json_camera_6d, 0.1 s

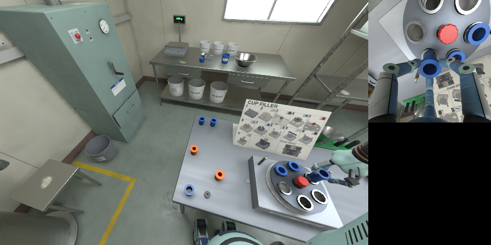R 580 210 507, 1 67 74, -28 -71 64, 40, tips 0 -28 146, 25 15 146, -24 14 146. Base. Camera 706, 0 -66 -75
{"arm": {"position": [0.580, 0.210, 0.507], "rotation": [-0.959, 0.216, -0.182, -0.282, -0.713, 0.642], "gripper": 0.040, "thumb": [0.000, -0.028, 0.146], "index": [0.025, 0.015, 0.146], "middle": [-0.024, 0.014, 0.146]}, "base": [0.000, 0.000, 0.000]}

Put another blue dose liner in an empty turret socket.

{"arm": {"position": [0.580, 0.215, 0.513], "rotation": [-0.959, 0.217, -0.181, -0.282, -0.712, 0.643], "gripper": 0.026, "thumb": [0.000, -0.004, 0.135], "index": [-0.004, -0.004, 0.129], "middle": [0.006, -0.003, 0.128]}, "base": [0.000, 0.000, 0.000]}
